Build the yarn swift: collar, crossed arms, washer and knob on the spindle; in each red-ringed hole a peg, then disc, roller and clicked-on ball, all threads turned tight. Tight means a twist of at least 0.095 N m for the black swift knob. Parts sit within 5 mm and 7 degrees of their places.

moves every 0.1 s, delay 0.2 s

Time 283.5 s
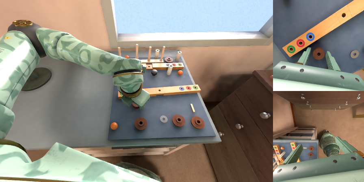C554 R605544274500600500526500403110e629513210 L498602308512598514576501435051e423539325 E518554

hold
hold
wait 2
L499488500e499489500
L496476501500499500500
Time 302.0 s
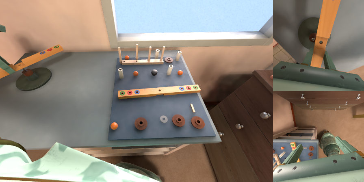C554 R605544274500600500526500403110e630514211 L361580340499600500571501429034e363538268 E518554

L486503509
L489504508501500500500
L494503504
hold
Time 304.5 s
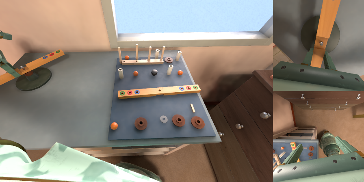C554 R605544274500600500526500403110e630514211 L356590344499600500571501430034e364538271 E518554

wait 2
E508498
E527496
E547493
E552492
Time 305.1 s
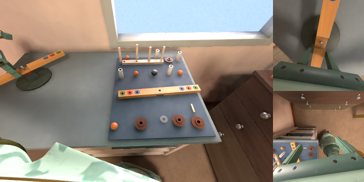C554 R605544274500600500525500403110e629514210 L356590345499600500571501429047e364538272 E518554

E539494
hold
hold
hold
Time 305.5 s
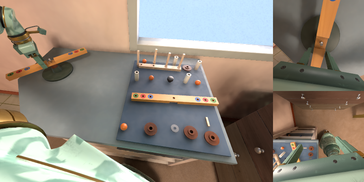C552 R611544253500600500507500400110e623515186 L379590368499600500556501417047e373538295 E528552

hold
hold
hold
L500489499
L503477498
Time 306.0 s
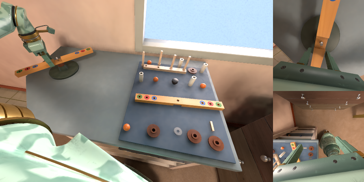C552 R611545250500600500504500400110e621515182 L383590372499600500554501416047e375538299 E530552

L515468495500502499500
L528468490500504499500
L541479486500505499500
L549493483500506498500
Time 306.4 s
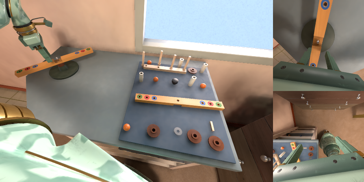C552 R611545250500600500504500400110e621515182 L387581370500600501553501415047e375537298 E530552

L553502481500507498500e500503499
L553505481500507498500e501503501
L554506482500507498500e503500505
L555506481500507497500e505497508
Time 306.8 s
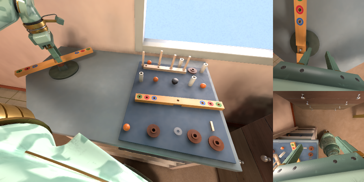C552 R611544249500600500504500400110e621514182 L407578363501600502545501411047e374537297 E530552

R500500499 L555506481500507497500
L555506481500507497500
L555506481499507498500
L554506481500507498500
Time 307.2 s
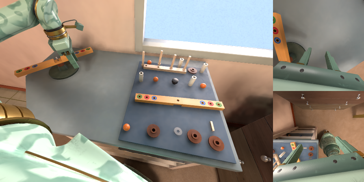C552 R611544249500600500504500400110e621514182 L429580355504600502536501407047e376536301 E530552

L554506481500507497500e518488524
L554505481500506497500e521486526
L555505481500506497500e525486527
L555506481500507498500e530487529
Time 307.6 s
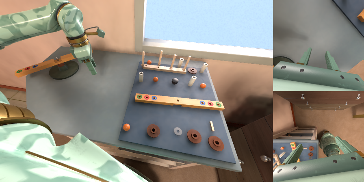C552 R611545250500600500504500400110e621515182 L451584348507600502526500403047e382534309 E530552

L555506481500507498500
L554506481500507497500
L553506481500507497500
L554506481500507497500
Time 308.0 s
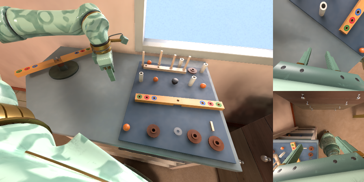C552 R611544249500600500504500400110e621515182 L473586340509600501516500401047e395527321 E530552

L555506481500507498500
L555506481501506498500
L555506481501506497500
L555506481500507497500
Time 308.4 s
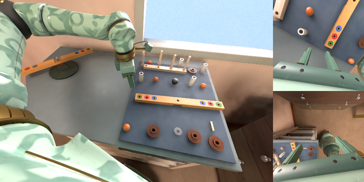C552 R611544249500600500504500400110e621515182 L495588332512599501506500400047e413525332 E530552

L554506481500507497500e552501509
L554506481500507497500e552502505
L553506481500507498500e553503501
L548506483501506498500
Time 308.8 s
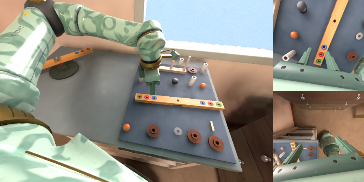C552 R611544249500600500504500400110e621515182 L515590325514599500498500400047e435526338 E530552

L536510487501504498500
L523513492500503498500
L511509497
L503504499
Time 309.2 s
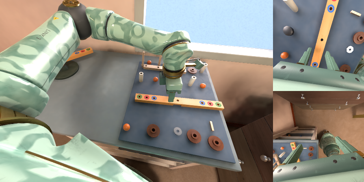C552 R611545250500600500504500400110e621515182 L534594318516599499489501401047e454528338 E530552

hold
hold
hold
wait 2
L500506499500501500500
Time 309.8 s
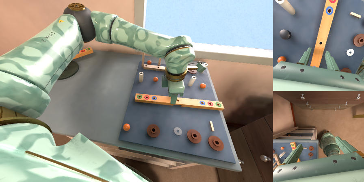C552 R611545249500600500504500400110e621515182 L537596317517598499488501401047e457530337 E530552

L500513498501502500500
L500516498
L500514499
L500509500
L499504500
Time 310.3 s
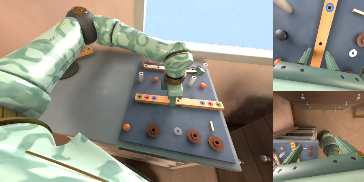C552 R611545249500600500504500400110e621515182 L537601317517598499486501401047e458532337 E530552

hold
hold
L500500499500500500474
hold
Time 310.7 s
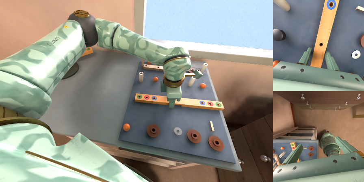C552 R611545249500600500504500400110e621515182 L537603317518598499486502401047e458534337 E530552

hold
hold
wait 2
L499488500
L497475500500499500500
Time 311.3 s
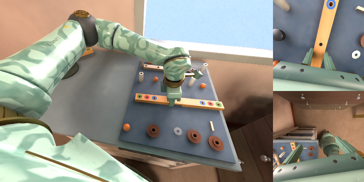C552 R611545249500600500504500400110e621515182 L537603317518598499486502401034e458534337 E530552

L489462504500495499500
L480457508499490499500
L470464512499486500500
L463475515500482500500
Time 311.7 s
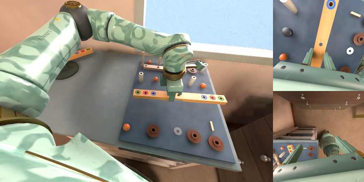C552 R611545249500600500504500400110e621515182 L534592318518598500491502400034e455529337 E530552

L459484517500480500500
L458486517500480500500
L459487516500481501500
L459487517500480501500
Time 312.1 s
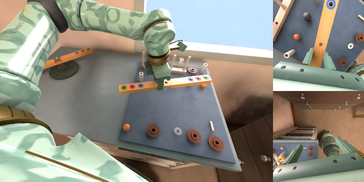C552 R611545249500600500504500400110e621515182 L519583325518598504517501401034e439523337 E530552

L459488517500480500500
L458489517500480500500
L458490517499481500500
L458491517499480500500
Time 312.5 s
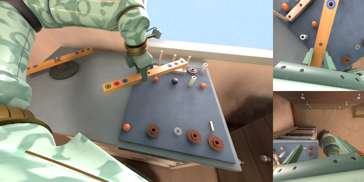C552 R611545249500600500504500400110e621515182 L502578332516598509544501410034e422522334 E530552

L459492516500480501500
L459493517500480501500
L459493517500480500500
L458495517500480500500
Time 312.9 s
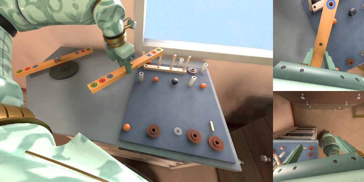C552 R611545249500600500504500400110e621515182 L487574338513598512565501424034e406523328 E530552

L458496517500480501500
L458496517500480501500
L458497517500480501500
L458498517501481500500
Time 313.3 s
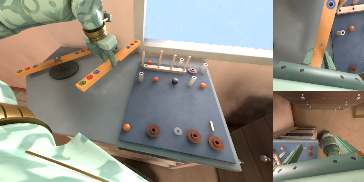C552 R611545249500600500504500400110e621515182 L468572346509598515586500449034e394526320 E530552

L458500517500480500500
L458501517500480500500
L458502517500480501500
L457502517500480501500
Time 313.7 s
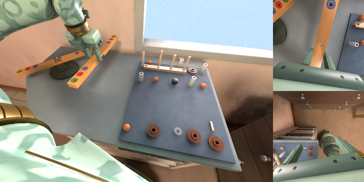C552 R611545249500600500504500400110e621515182 L453571352505598517596500471034e385530312 E530552

L458503517500480501500
L458504517500480501500
L458505517501480501500
L457505516501480501500
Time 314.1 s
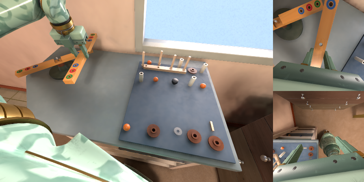C552 R611545249500600500504500400110e621515182 L436572360500598517600500499034e379534305 E530552

L457505516500480500500e495506491
L458505516500480500500e497506493
L458506516500480501500e498504496
L460506515500481501500e499502497
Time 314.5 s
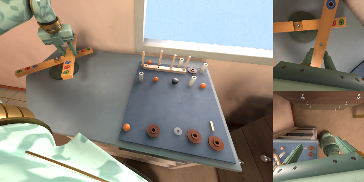C552 R611544249500600500504500400110e621514182 L416575367495599516595500532034e376535301 E530552

L469509512501485501500e499501498
L480511508501491501500e500501498
L491508504500495501500e500501499
L497503501500498500500e500501499
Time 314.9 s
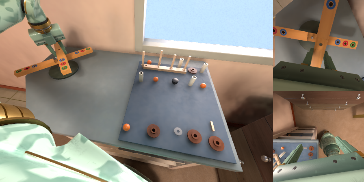C552 R611544249500600501504501400110e621515182 L402578373490598515585500553034e376537300 E530552

Le501500500
hold
hold
hold
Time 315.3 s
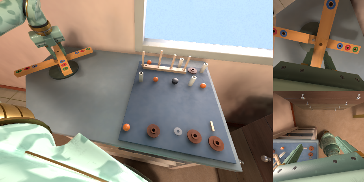C552 R611544249500600500504500400110e621515182 L400580374490598514583501556034e376537300 E530552

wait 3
L494500497
L489501494
L486502493
L487503493
